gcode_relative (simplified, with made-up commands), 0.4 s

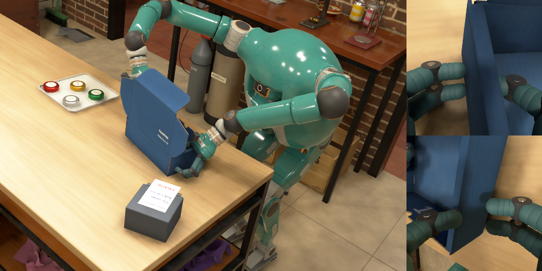R 588 -133 878, 11 59 -80, 24 -80 -55, 22, tips 0 -21 130, 12 19 130, -12 19 130. L 649 111 814, 70 -24 -67, -17 -97 16, 14, tips 0 16 130, 12 -15 131, -12 -15 131. Base. Camera 1459 979 1716, -61 -58 -54, -75 64 15

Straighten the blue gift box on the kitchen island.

T1 G91 G1 X-0.5 Y4.5 Z-17.1 A0.0 B0.0 C0.0 S22.3
T2 G91 G1 X0.9 Y-0.3 Z-1.0 A0.0 B0.0 C0.0 S14.3
T2 M100 (index) 0.0 0.1 -1.4
